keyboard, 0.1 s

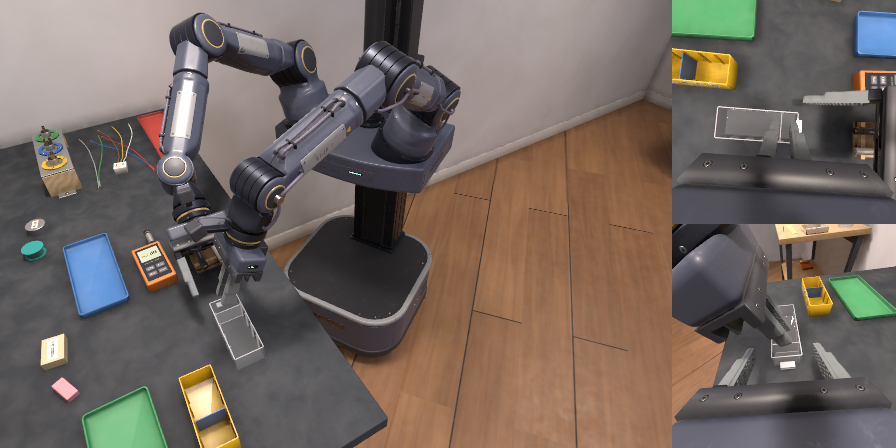R -214 638 567, 41 53 -74, -88 0 -48, 81. L -195 633 534, -34 92 -19, -49 0 87, 15. Camera 704, 0 66 75, 100 0 0

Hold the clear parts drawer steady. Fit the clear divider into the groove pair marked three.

R> d2 f8 s4 x7 L> f6 s1
